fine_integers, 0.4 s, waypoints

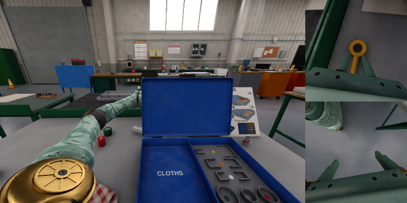R 390 -328 148, 1 0 -100, 98 18 1, 110. L 596 642 49, 55 -5 -83, -47 -84 -26, 34. Base. Head 56 20. Camera 194 77 430, 52 78 -35, 83 -56 0
38991,-32775,14798,20049,24084,71,11000,59555,64161,4896,-27825,8305,-8533,3401,0,0,0,9781,3529

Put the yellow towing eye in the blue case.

38987,-32778,14799,20049,24085,71,11000,58993,65003,1739,-27924,8399,-7481,2901,4,2,-3,9774,3533
